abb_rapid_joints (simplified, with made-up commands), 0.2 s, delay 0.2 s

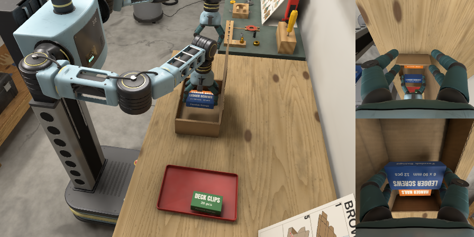R joints 86 9 -90 74 -94 89 63, 504 9 931, 0 0 -100, -100 -2 0, 101, tips 19 -57 132, 19 60 132, -19 60 132, -19 -57 132. L joints 72 53 -56 94 -90 102 41, 503 244 1020, 0 -21 -98, 100 3 0, 63, tips 19 40 131, 19 -40 131, -19 -40 131, -19 40 131. Torso joints 693. Base. Camera 575 -799 1675, -14 67 -73, 98 18 -2
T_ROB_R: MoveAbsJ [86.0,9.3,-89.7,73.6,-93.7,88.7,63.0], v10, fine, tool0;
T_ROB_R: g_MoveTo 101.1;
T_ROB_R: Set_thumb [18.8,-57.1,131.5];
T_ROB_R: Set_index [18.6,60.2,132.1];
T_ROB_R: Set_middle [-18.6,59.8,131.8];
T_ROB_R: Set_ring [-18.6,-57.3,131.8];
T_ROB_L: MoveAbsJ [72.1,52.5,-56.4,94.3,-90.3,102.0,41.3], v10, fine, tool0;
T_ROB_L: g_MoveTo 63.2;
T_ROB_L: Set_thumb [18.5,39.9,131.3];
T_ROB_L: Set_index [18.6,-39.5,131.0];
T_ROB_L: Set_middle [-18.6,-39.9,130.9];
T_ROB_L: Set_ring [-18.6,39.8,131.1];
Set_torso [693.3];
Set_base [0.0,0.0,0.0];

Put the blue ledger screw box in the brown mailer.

T_ROB_R: MoveAbsJ [81.5,8.6,-92.7,71.8,-96.9,83.7,62.4], v150, fine, tool0;
T_ROB_R: g_MoveTo 86.4;
T_ROB_R: Set_thumb [18.8,-41.2,133.6];
T_ROB_R: Set_index [18.6,38.3,135.3];
T_ROB_R: Set_middle [-18.6,35.5,134.8];
T_ROB_R: Set_ring [-18.6,-33.8,133.8];
T_ROB_L: MoveAbsJ [72.1,52.6,-56.4,94.4,-90.2,102.0,41.3], v10, fine, tool0;
T_ROB_L: g_MoveTo 63.6;
T_ROB_L: Set_thumb [18.5,40.1,131.3];
T_ROB_L: Set_index [18.6,-39.9,131.0];
T_ROB_L: Set_middle [-18.6,-40.2,131.0];
T_ROB_L: Set_ring [-18.6,39.6,131.0];
Set_base [0.1,0.0,0.0];
